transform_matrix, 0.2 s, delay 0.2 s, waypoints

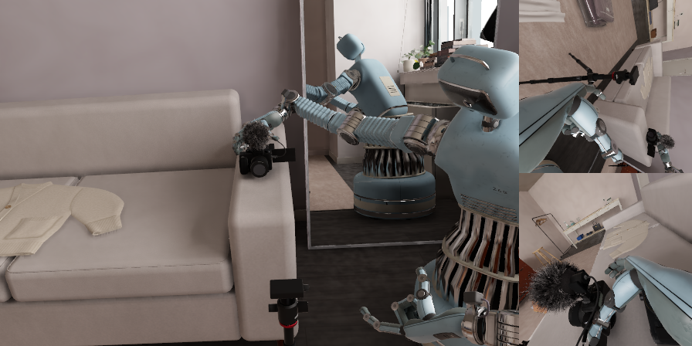R 333 -746 689, 56 72 -42, 72 -67 -20, 108, tips 16 14 121, 25 164 122, 7 164 122, -11 165 117, -28 163 96. L 668 18 653, -58 -78 24, -46 55 70, 76, tips 17 -24 126, 26 -170 121, 6 -63 69, -9 -58 62, -21 -58 57. Camera 1366 388 1296, -61 -67 -43, -71 70 -6
right matrix: 0.423 0.716 0.556 0.333 0.187 -0.669 0.719 -0.746 0.887 -0.200 -0.417 0.689; gripper: 0.108; thumb: 0.016 0.014 0.121; index: 0.025 0.164 0.122; middle: 0.007 0.164 0.122; ring: -0.011 0.165 0.117; little: -0.028 0.163 0.096
left matrix: 0.674 -0.460 -0.578 0.668 -0.293 0.552 -0.781 0.018 0.678 0.696 0.238 0.653; gripper: 0.076; thumb: 0.017 -0.024 0.126; index: 0.026 -0.170 0.121; middle: 0.006 -0.063 0.069; ring: -0.009 -0.058 0.062; little: -0.021 -0.058 0.057

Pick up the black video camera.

right matrix: 0.420 0.729 0.540 0.359 0.196 -0.654 0.730 -0.727 0.886 -0.201 -0.418 0.673; thumb: 0.016 0.013 0.121; ring: -0.012 0.164 0.117
left matrix: 0.686 -0.330 -0.649 0.699 -0.306 0.678 -0.668 0.023 0.660 0.657 0.364 0.667; gripper: 0.075; thumb: 0.016 -0.023 0.126; middle: 0.006 -0.061 0.070; ring: -0.009 -0.058 0.063; little: -0.019 -0.057 0.057
